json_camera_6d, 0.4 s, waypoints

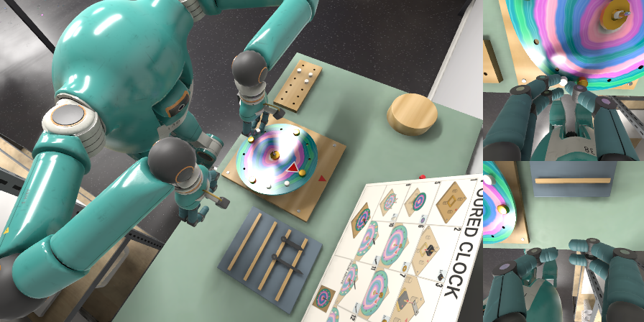R -83 95 653, 11 41 91, -47 83 -32, 14, tips 0 -16 129, 12 15 130, -12 15 130. L 40 -92 797, 10 42 90, -54 78 -30, 3, tips 0 11 145, 12 -12 147, -12 -6 146. Base. Camera 1594, -10 -42 -90
{"right": {"position": [-0.083, 0.095, 0.653], "rotation": [0.879, 0.387, -0.280, -0.465, 0.825, -0.319], "gripper": 0.014, "thumb": [0.000, -0.016, 0.129], "index": [0.012, 0.015, 0.130], "middle": [-0.012, 0.015, 0.130]}, "left": {"position": [0.040, -0.092, 0.797], "rotation": [0.833, 0.459, -0.307, -0.543, 0.784, -0.301], "gripper": 0.003, "thumb": [0.000, 0.011, 0.145], "index": [0.012, -0.012, 0.147], "middle": [-0.012, -0.006, 0.146]}, "base": [0.000, 0.000, 0.000]}

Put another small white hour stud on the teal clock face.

{"right": {"position": [-0.082, 0.096, 0.653], "rotation": [0.877, 0.390, -0.280, -0.468, 0.825, -0.317], "gripper": 0.014, "thumb": [0.000, -0.016, 0.130], "index": [0.012, 0.015, 0.130], "middle": [-0.012, 0.015, 0.131]}, "left": {"position": [0.041, -0.091, 0.799], "rotation": [0.840, 0.452, -0.301, -0.534, 0.789, -0.304], "gripper": 0.005, "thumb": [0.000, 0.013, 0.145], "index": [0.012, -0.013, 0.147], "middle": [-0.012, -0.008, 0.146]}, "base": [0.000, 0.000, 0.000]}
